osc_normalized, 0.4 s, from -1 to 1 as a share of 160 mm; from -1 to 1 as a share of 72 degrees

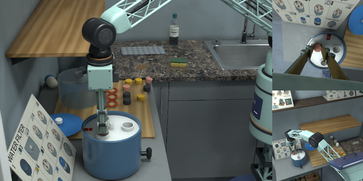R 888 512 200, 0 0 -100, 0 -100 0, 37. Camera 837 1749 946, -5 -89 -45, -100 5 0

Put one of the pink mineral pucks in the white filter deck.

[0.001, 0.001, -0.057, 0.000, 0.000, 0.000, 0.75]
